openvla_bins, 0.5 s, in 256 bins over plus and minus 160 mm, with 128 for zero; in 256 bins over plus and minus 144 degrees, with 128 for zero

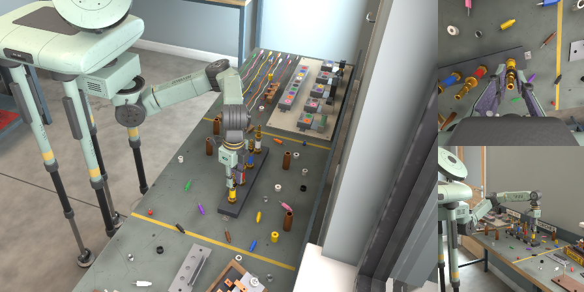R 43 107 1239, 0 77 64, -60 52 -61, 19. Base. Camera 1854, 0 -77 -64

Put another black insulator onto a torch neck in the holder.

128 128 128 128 128 128 73 128 128 128
